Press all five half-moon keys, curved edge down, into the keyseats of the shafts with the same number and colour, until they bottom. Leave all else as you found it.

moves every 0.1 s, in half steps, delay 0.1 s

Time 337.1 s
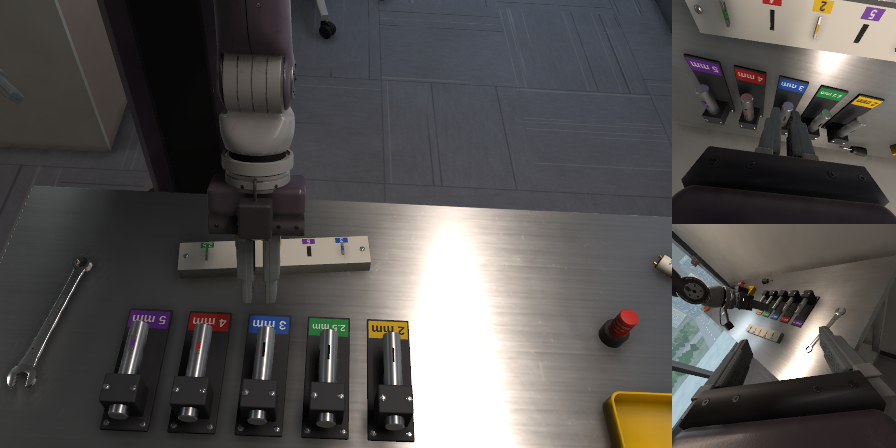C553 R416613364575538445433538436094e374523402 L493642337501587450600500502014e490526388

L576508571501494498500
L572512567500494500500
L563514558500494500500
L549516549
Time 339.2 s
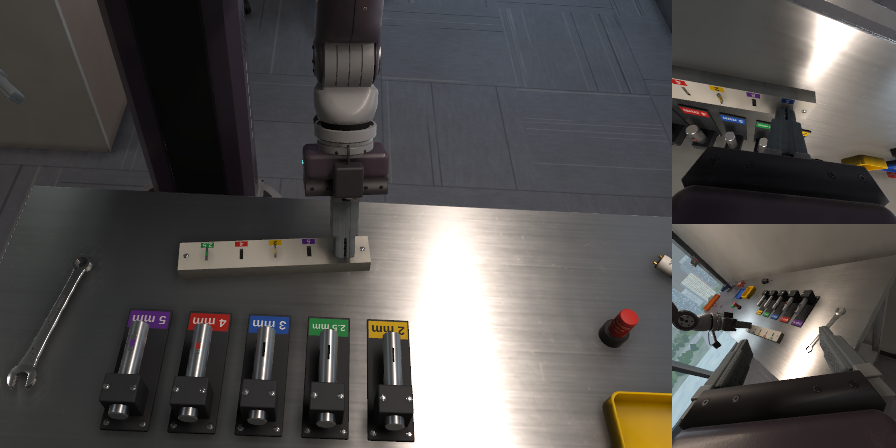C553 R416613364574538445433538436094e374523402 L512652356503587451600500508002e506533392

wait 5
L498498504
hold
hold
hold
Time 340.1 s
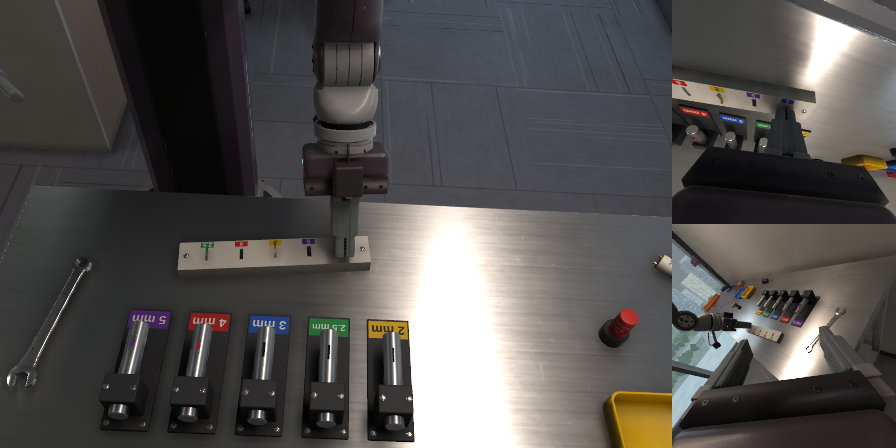C553 R416613364574538445433538436094e374523402 L512652356504587451600500508002e506533392

L499490502
L497482501
L495472493
L488466483498502499500
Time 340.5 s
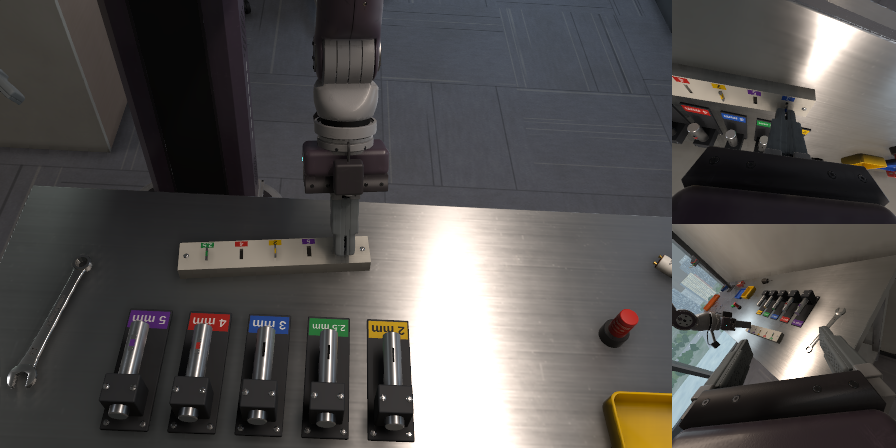C553 R416613364574538445433538436094e374523402 L512649355504587451600500508002e505530393

L478466467500504500500
L471468450500506500500
L462472437500506500500
L458478428499506502500
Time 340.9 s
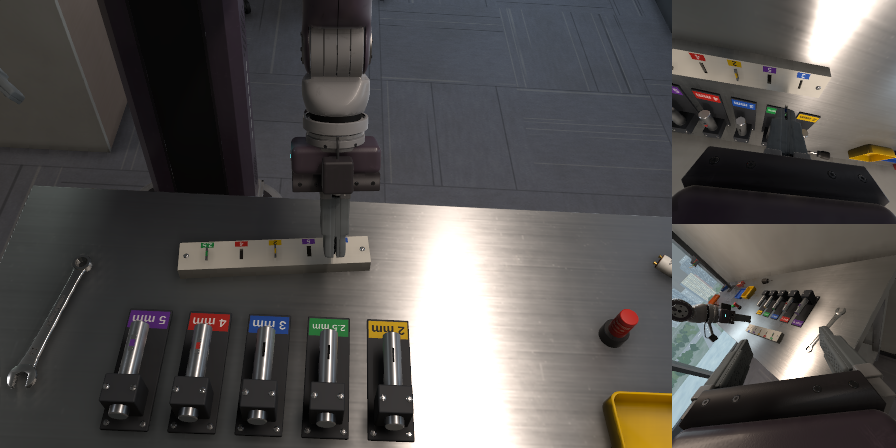C553 R416613364574538445433538436094e374523402 L507643348503587451600500505002e499525391

L455484424499506502500
L455490424500506500500
L455496429498506499500
L458500435497506501500
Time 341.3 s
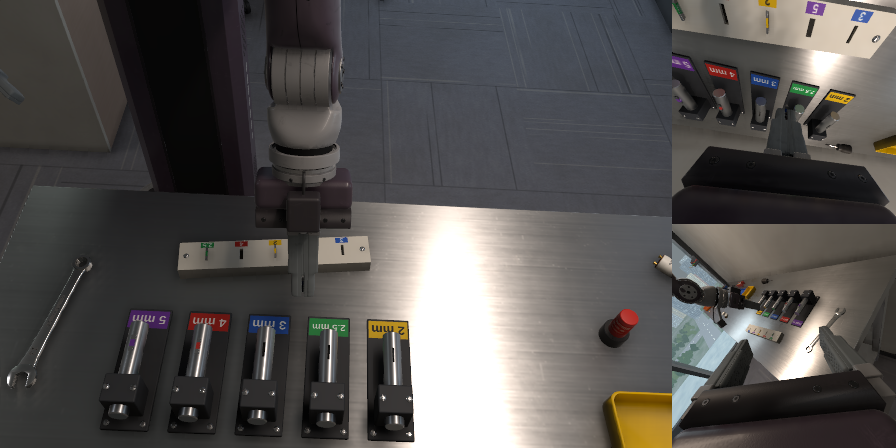C553 R416613364574538445433538436094e374523402 L498641332501587451600500501002e492526385

L467502446
L474506458500504500500
L483508471
L490508484
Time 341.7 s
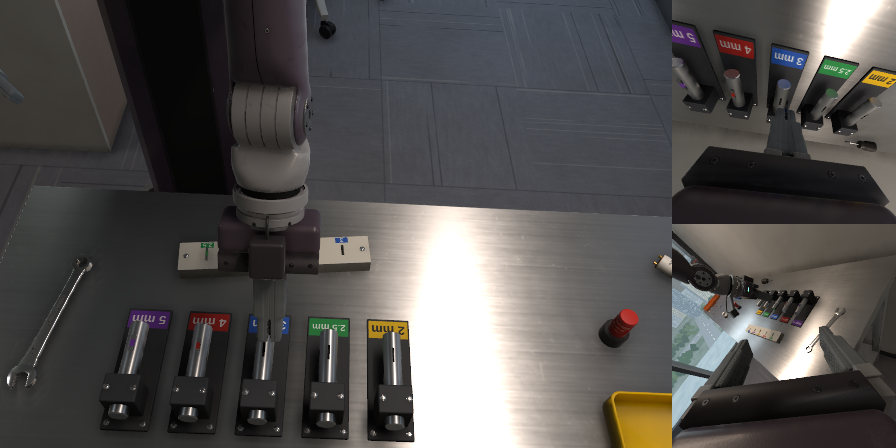C553 R416613364574538445433538436094e374523402 L491642321499587451600500498002e489530380

L496504494
hold
L499498502
hold
hold
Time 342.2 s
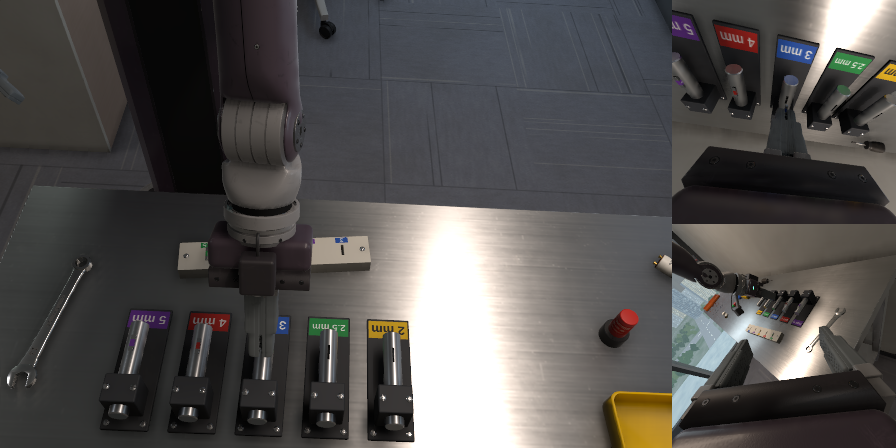C553 R416613364574538445433538436094e374523402 L490643319499587451600500498002e488531379

L499506502
L498512504
L498512504
L499508502
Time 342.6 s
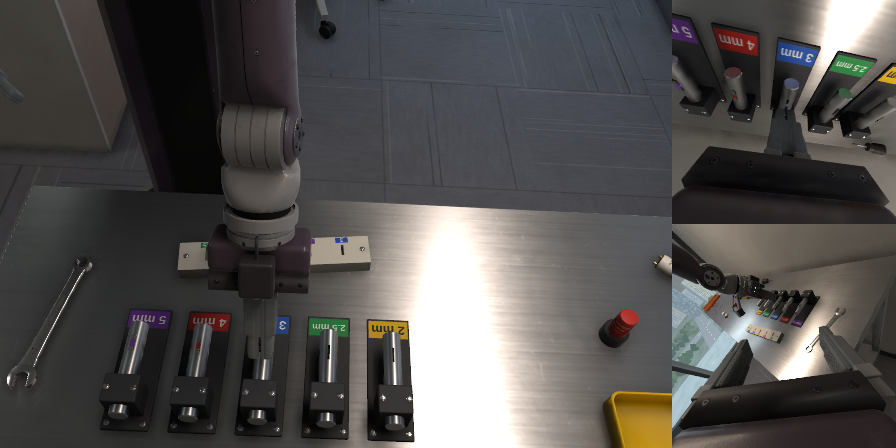C553 R416613364574538445433538436094e374523402 L490645319499587451600500498002e488533379

hold
hold
L501500503499502502500
hold
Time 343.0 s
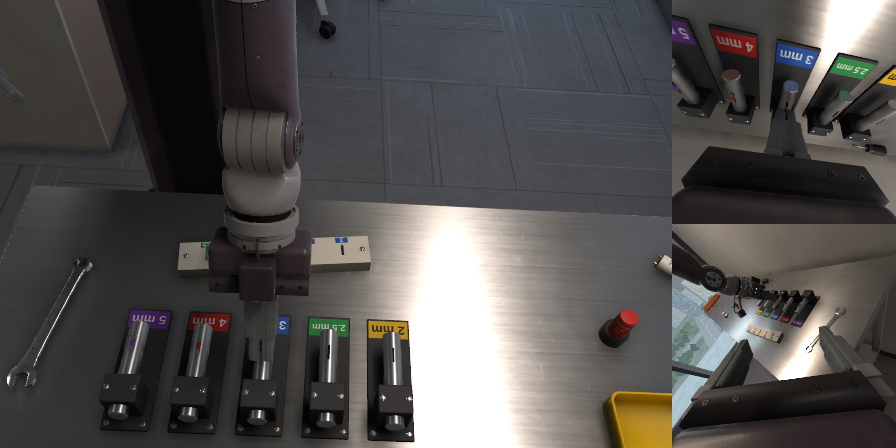C553 R416613364574538445433538436094e374523402 L490645319498587450600500497002e488533378

L503500504500500500500
L504500502
L502502501
L499506502
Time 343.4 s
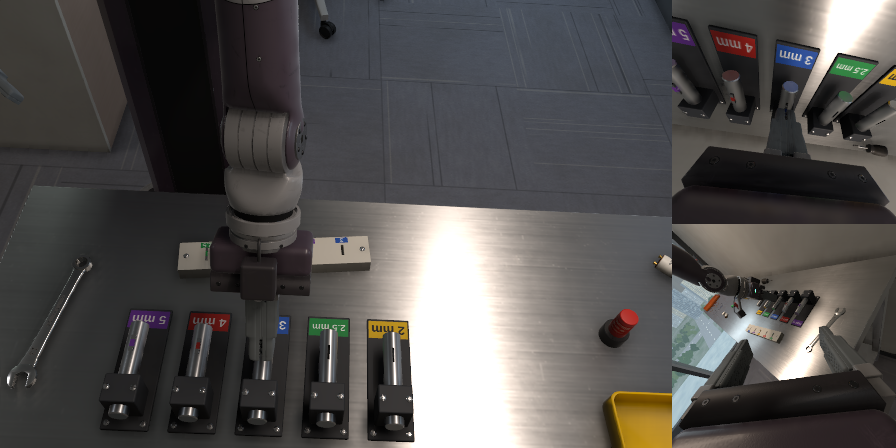C553 R415613364574538445433538436094e374523402 L490646319499587451600500497002e489533378

L499508502
L499510502
L499508502
L501502503
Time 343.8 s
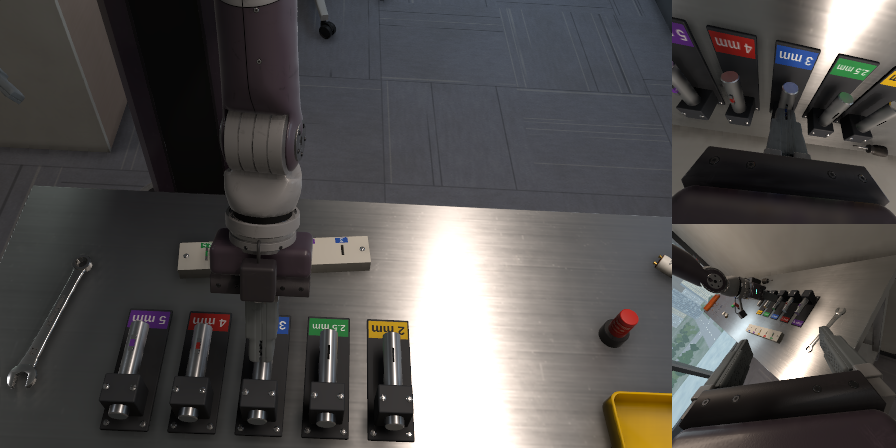C553 R416613364574538445433538436094e374523402 L490646319499587450600500497002e488534378

hold
hold
hold
L499500502500500500512
